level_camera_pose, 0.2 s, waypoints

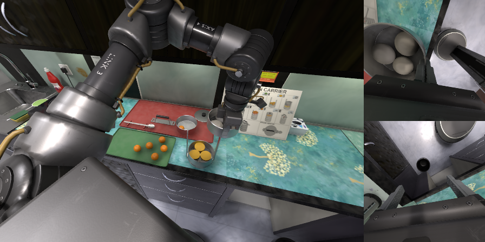R 605 331 -108, 0 100 0, -84 0 54, 110. L 163 379 333, -1 100 0, -20 0 -98, 3. Base. Head 33 44. Camera 657, 0 69 72, 100 0 0
R651583223500600500416500554110 L541595333499600500480500402003 B500500500 E500500

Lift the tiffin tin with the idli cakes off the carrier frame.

L553596334500600501476501403000
